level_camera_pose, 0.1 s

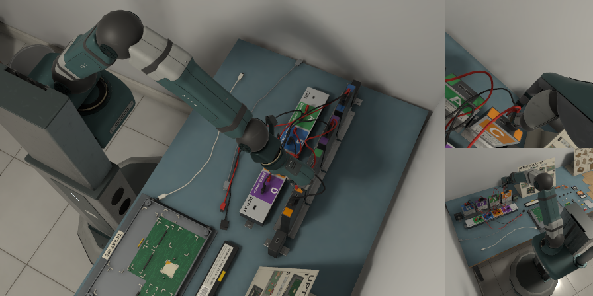R 104 1217 496, 2 100 0, 88 -2 -47, 0, tips 15 36 124, 16 54 125, 6 45 63. Base. Camera 1431, -7 89 45, 100 7 0
R526804374502600500588498453000t500500500i500500500m500500500 B500500500

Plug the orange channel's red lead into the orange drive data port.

R526811372503600500588497452000t501512496i502487494
